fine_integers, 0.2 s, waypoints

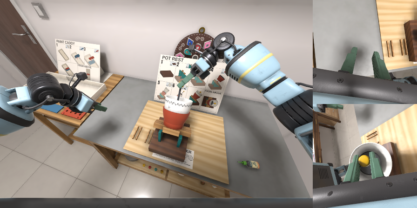R 578 -104 1036, -26 70 -66, 77 -26 -58, 21. L 526 249 954, 43 -32 -85, -59 -81 1, 34. Base. Head 0 47. Camera 179 0 1345, 68 0 -73, 0 -100 0
57834,-10422,103646,-19924,-11502,-1690,2120,52631,24936,95440,27190,-8845,7815,3367,0,0,0,0,8186

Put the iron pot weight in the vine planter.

56431,-10039,101886,-19848,-11434,-1564,0,52597,24943,95462,27194,-8846,7821,3367,-2,10,-1,5,8184
